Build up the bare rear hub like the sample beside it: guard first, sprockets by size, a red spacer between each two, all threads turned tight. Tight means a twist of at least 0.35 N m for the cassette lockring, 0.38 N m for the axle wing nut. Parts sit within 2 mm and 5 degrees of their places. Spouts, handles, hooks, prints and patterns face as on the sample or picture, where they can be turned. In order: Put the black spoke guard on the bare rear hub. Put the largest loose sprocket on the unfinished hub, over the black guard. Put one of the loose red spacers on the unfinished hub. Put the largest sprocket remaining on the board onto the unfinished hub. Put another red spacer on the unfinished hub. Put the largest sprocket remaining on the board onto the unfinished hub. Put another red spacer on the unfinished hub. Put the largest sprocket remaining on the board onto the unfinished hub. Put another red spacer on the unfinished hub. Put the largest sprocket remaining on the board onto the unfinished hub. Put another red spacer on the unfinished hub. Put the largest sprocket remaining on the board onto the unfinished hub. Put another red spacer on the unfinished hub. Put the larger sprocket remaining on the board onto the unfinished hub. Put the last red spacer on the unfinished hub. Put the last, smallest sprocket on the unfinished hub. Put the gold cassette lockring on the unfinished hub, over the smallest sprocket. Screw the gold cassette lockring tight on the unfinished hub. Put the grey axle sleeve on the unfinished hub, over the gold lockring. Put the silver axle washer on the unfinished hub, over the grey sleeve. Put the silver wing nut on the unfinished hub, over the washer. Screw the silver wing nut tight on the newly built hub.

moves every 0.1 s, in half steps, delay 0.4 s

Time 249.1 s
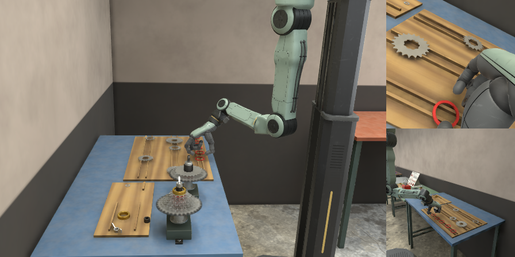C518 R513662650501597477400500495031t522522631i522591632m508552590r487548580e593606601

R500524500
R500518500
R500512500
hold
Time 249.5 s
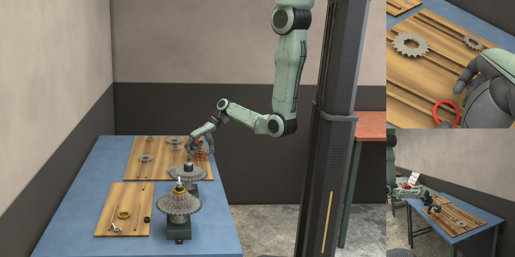C518 R513663650501598478400500495031t522522631i522591632m508552590r487548580e593606601

hold
hold
Rt500503497i500497498
Rt501506497i501494498
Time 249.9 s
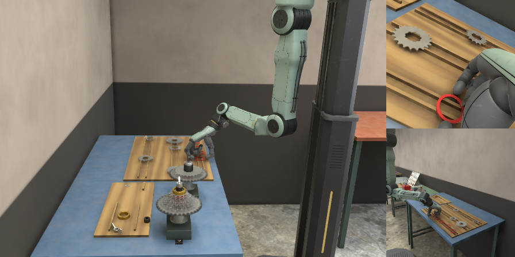C518 R513667650501597478400500495031t522522631i522591632m508552590r487548580e593606601

Rt500509498i501491499
Rt500501499i500499499m500500499r500500499
Rt500503500i500497499m500500496r500500496
Rt501503499
R500498500m500500496r500500496
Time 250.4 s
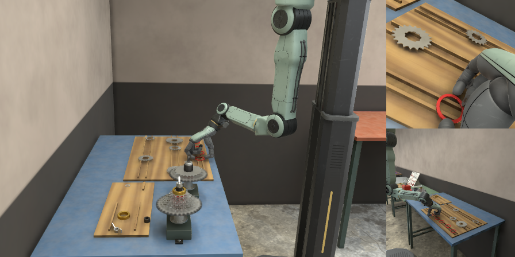C518 R513667650501598478400500495023t522527628i522585630m508552590r487548580e593606601

R500496500t500503499m500500496r500500497
R500490500t500504499i501496499m500500496r500500497
R500482500m500500496r500500497
R500482500m500500496r500500497
